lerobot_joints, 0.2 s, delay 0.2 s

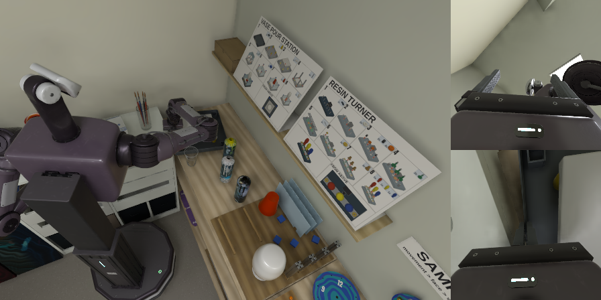R joints 68 47 -87 85 -59 -15 -72, 558 -219 32, 23 14 -96, 25 -97 -8, 4. L joints -43 13 -13 136 8 89 98, 230 184 429, 0 0 100, -95 32 0, 110. Torso joints 822. Base. Camera -473 -446 1174, 63 -7 -78, 1 -100 9
{"right_j1.pos": 67.6, "right_j2.pos": 46.9, "right_j3.pos": -86.8, "right_j4.pos": 84.6, "right_j5.pos": -58.8, "right_j6.pos": -14.7, "right_j7.pos": -72.4, "right_grip.pos": 3, "left_j1.pos": -43.4, "left_j2.pos": 12.8, "left_j3.pos": -12.9, "left_j4.pos": 135.8, "left_j5.pos": 7.7, "left_j6.pos": 89.3, "left_j7.pos": 98.4, "left_grip.pos": 100, "t1.pos": 822.5, "forward.pos": 0.0, "left.pos": 0.0, "turn_left.pos": 0.0}

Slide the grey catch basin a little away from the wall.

{"right_j1.pos": 67.5, "right_j2.pos": 47.4, "right_j3.pos": -86.5, "right_j4.pos": 84.5, "right_j5.pos": -58.8, "right_j6.pos": -13.7, "right_j7.pos": -72.8, "right_grip.pos": 13, "left_j1.pos": -43.4, "left_j2.pos": 12.8, "left_j3.pos": -13.0, "left_j4.pos": 135.8, "left_j5.pos": 7.7, "left_j6.pos": 89.4, "left_j7.pos": 98.3, "left_grip.pos": 100, "t1.pos": 822.6, "forward.pos": 0.0, "left.pos": -0.1, "turn_left.pos": 0.0}
